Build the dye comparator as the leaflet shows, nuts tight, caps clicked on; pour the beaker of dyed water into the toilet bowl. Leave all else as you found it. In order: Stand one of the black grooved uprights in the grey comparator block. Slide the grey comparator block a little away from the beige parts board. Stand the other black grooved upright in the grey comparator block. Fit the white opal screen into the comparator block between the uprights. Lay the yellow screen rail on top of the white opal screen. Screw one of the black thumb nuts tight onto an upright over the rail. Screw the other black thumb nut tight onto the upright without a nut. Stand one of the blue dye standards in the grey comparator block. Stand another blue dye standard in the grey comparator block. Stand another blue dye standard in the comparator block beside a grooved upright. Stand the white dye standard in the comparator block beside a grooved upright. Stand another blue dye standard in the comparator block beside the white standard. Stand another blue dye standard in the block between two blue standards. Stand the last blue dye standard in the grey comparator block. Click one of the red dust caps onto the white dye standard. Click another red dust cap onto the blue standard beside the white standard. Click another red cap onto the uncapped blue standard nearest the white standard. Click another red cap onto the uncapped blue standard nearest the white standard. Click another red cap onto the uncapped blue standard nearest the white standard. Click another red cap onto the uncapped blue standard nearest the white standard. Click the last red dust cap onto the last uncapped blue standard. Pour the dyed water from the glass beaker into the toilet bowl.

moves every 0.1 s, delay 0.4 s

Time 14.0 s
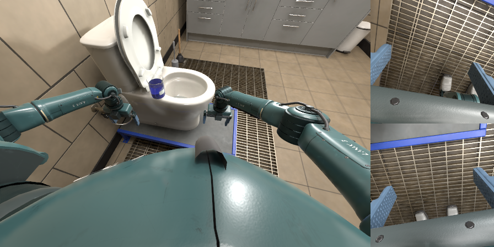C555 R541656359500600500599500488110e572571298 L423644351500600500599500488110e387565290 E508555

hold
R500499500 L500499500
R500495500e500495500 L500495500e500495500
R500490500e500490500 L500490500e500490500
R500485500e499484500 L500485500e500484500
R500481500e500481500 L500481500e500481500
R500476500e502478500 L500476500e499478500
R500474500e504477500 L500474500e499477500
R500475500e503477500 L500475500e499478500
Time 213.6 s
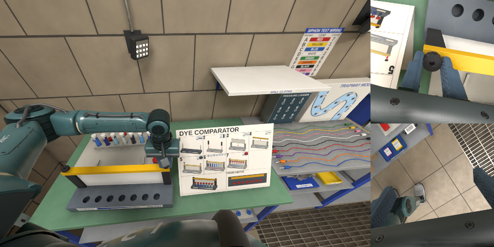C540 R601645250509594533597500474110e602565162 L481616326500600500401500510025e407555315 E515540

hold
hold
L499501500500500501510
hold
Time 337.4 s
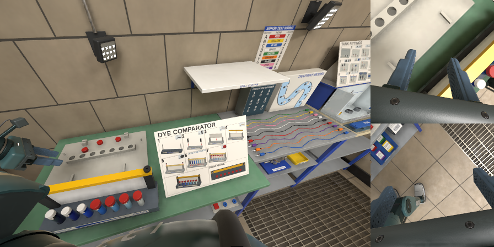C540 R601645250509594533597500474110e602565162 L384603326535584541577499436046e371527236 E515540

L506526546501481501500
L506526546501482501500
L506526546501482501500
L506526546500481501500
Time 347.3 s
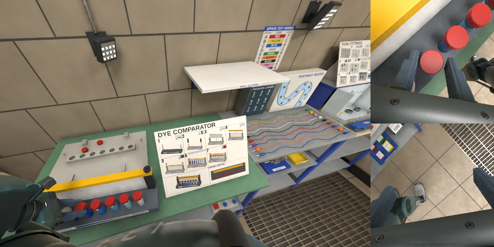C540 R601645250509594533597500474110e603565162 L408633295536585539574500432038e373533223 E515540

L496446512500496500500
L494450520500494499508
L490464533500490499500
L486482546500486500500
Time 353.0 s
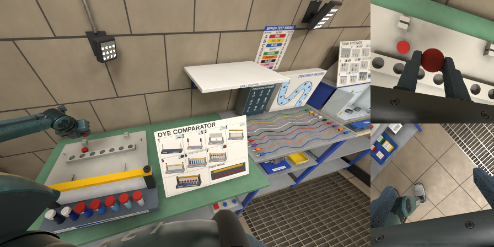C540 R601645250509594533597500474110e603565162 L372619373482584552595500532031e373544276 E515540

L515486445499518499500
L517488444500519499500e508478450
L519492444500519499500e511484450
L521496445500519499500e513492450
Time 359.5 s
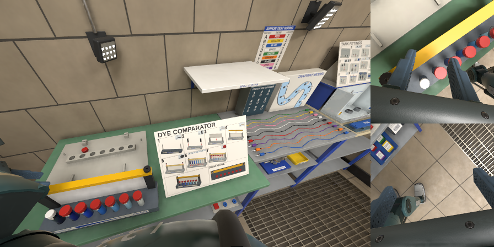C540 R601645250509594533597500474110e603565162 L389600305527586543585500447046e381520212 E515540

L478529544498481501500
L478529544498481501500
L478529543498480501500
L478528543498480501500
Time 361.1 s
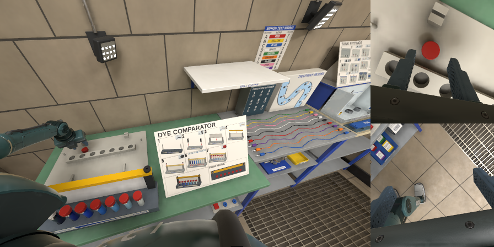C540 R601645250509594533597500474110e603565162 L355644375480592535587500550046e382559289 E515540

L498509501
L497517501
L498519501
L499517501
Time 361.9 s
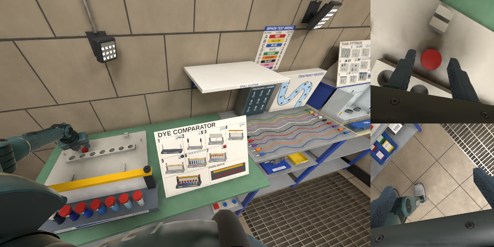C540 R601645250509594533597500474110e603565162 L354651376479591535586501551046e387565294 E515540

hold
L500500500500500500460
L500500500500500500460
L500500500500500500460
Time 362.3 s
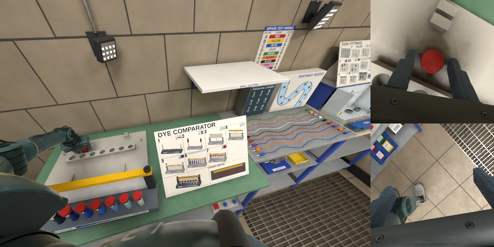C540 R601645250509594533597500474110e603565162 L353655376479591535586500551046e390569296 E515540

L499500500500500500467
L500500500
hold
hold
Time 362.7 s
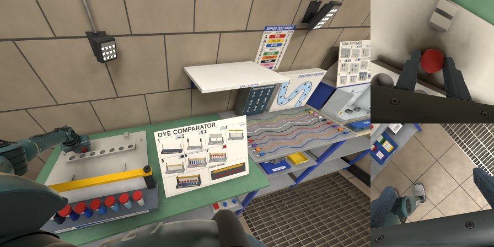C540 R601645250509594533597500474110e603565162 L354655376479591535586500551031e391569296 E515540

L500483499
L501465498500501500500
L502451492500503500500
L505449486500505499500
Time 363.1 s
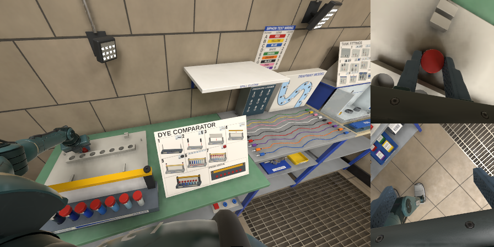C540 R601645250509594533597500474110e603565162 L354655376479591535586500551031e390569296 E515540

L507450478500508499500
L511454471499511499500
L514460463499514500500
L517466458499517499500
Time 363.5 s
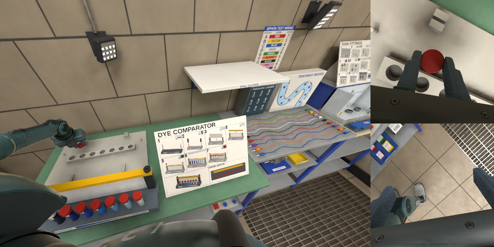C540 R601645250509594533597500474110e603565162 L354640374480591536588500548031e383560290 E515540

L518472454500518499500e489462455
L519477452500519499500
L520481450500520499500
L520484448499520499500
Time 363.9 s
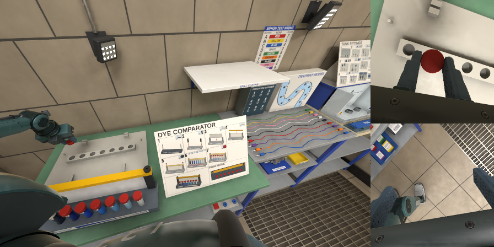C540 R601645250509594533597500474110e603565162 L359621361486591539594501533031e372543274 E515540

L520487447499520499500
L520490446499520499500
L520494446500520499500
L520497446500520499500
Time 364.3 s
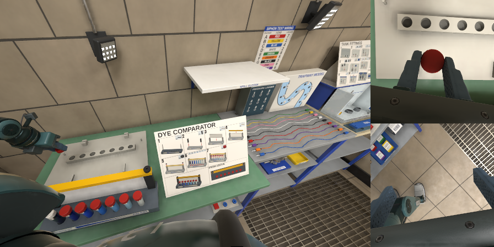C540 R601645250509594533597500474110e603565162 L367612342497591541600501506031e370528255 E515540

L520499445500520499500e513500451
L520503446500521499500e515503451
L519514449500523499500e513509459
L516525455500524499500
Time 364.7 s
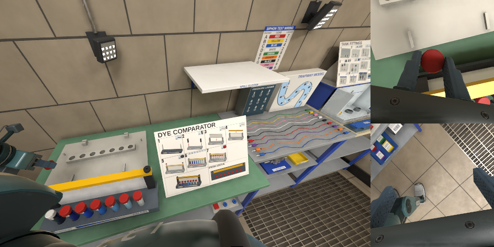C540 R601645250509594533597500474110e603565162 L375608319508591540598501479031e373518237 E515540

L512534469500523499500
L507537482499519500500
L503525493499511500500
L500509498
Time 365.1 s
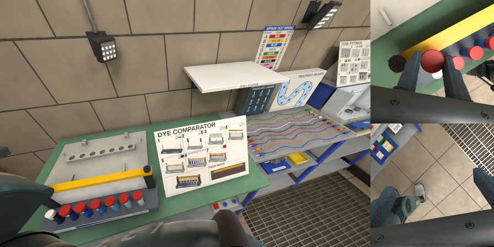C540 R601645250509594533597500474110e602565162 L383612298520591536587501450031e378518218 E515540

hold
hold
L498505499
L497511498500500501500
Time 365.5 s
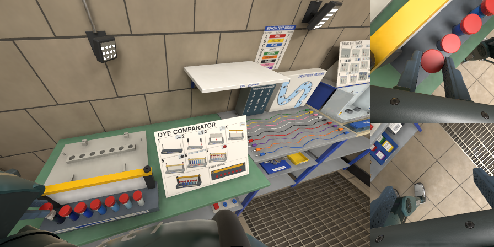C540 R601645250509594533597500474110e603565162 L386624291528591530574500432031e377526216 E515540

L497514497
L497513497
L498511498
L499510500
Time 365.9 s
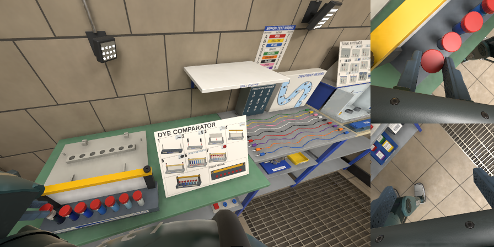C540 R601645250509594533597500474110e603565162 L385624291528591530574500433031e377527217 E515540

L499509500
L500508500
L500507500
L500510499
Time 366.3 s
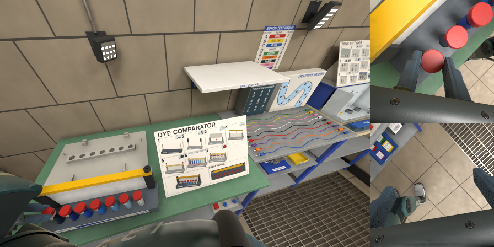C540 R601645250509594533597500474110e603565162 L384630290527592530574500432031e376529218 E515540

hold
hold
hold
L500502499
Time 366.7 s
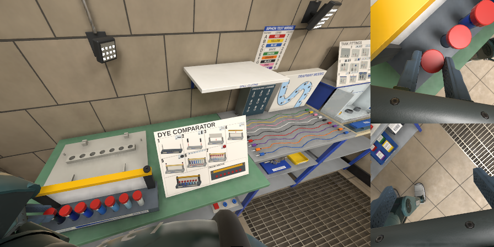C540 R601645250509594533597500474110e602565162 L384632290527591531574501433031e375530219 E515540

L500496499
L500494500
hold
hold
hold
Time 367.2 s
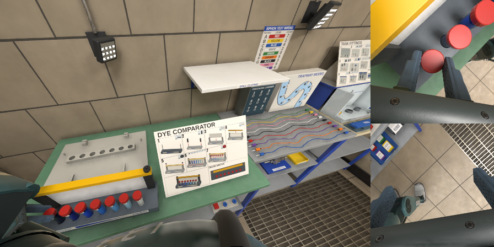C540 R601645250509594533597500474110e602565162 L384632290527591531574501433031e375531219 E515540

L500503500
L500505500500500500510
L500504500500500500507
L500502500
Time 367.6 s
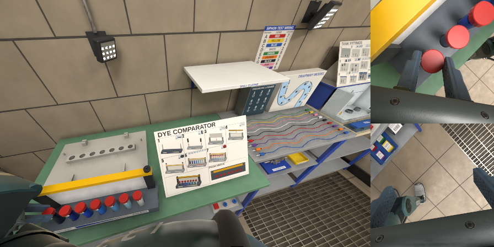C540 R601645250509594533597500474110e602565162 L384630290527592530574501432031e375529219 E515540

hold
L500497500
L500483501
L502468503
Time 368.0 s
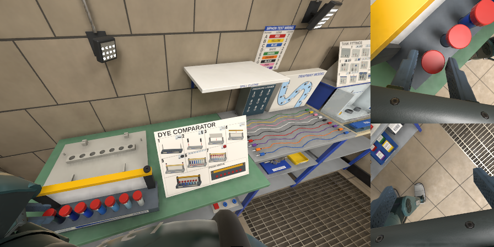C540 R601645250509594533597500474110e603565162 L384632290527592530574500433038e375530219 E515540

L510459509500498499500
L520459518501497498540
L530471528503495497540
L537485536504494497540
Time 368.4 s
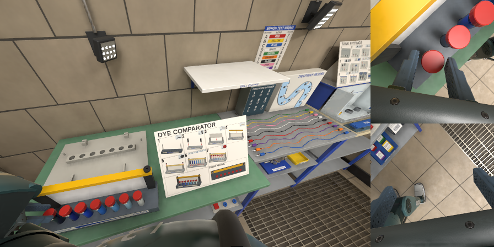C540 R601645250509594533597500474110e603565162 L384631290527592530574500433038e376529218 E515540

L541494540504493497540
L542498540504493497540e486500541
L542499539505493497540e487506540
L542499538505493496533e489516541
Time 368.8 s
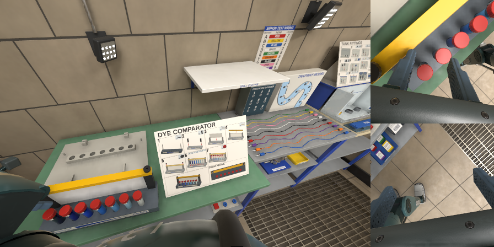C540 R601645250509594533597500474110e602565162 L391614297527591533577500436050e378521218 E515540

L544499537504493496500e489525539
L545497535505493497500e491531537
L547494532505492498500
L548491528506492498500
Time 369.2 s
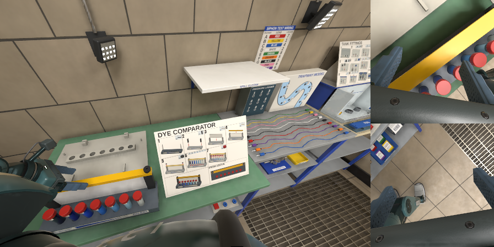C540 R601645250509594533597500474110e603565162 L409613313527587541582501443086e372521234 E515540

L549489524506492497500
L551487520506492497500
L551486515506492497500
L553484511506492498500
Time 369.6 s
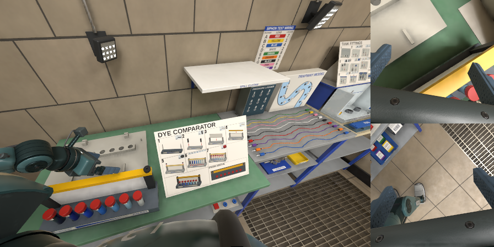C540 R601645250509594533597500474110e603565162 L428612327527583548587500451110e369533250 E515540

L552482506505492498500
L552481504505493498500
L549482501505494498500e541514558
L542483498505494499500e542510551
